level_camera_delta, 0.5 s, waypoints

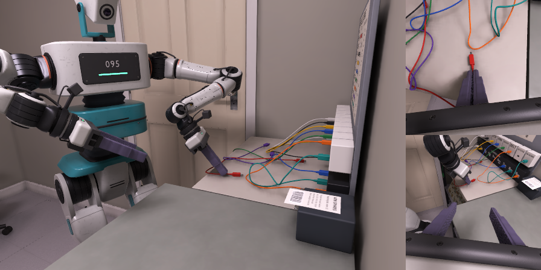R -189 227 660, 73 54 43, 51 0 -86, 80. L 56 375 848, 58 81 -9, -15 0 -99, 2. Base. Camera 1193, -1 27 96, 100 4 0

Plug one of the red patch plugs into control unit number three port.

R500500500 L489500506500505500522 B500500500
